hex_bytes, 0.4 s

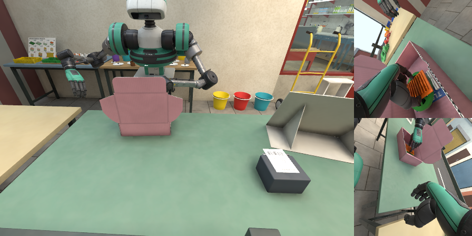R -564 382 871, -15 98 -15, 79 3 -61, 52, tips 15 14 124, 21 81 125, 4 81 125, -13 81 122, -28 83 109. L -156 470 729, 1 95 -30, 100 0 3, 33, tips 15 -14 124, 15 -80 125, 6 -45 62, -10 -43 56, -22 -42 51. Base. Camera 1297, 0 53 85, 100 -1 0

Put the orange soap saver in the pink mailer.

80080080080080080074F8008008008008008008008008008008008008008008007F28007DD800800800A2C7EC9078277EB704826800800800800800800800800800800800800
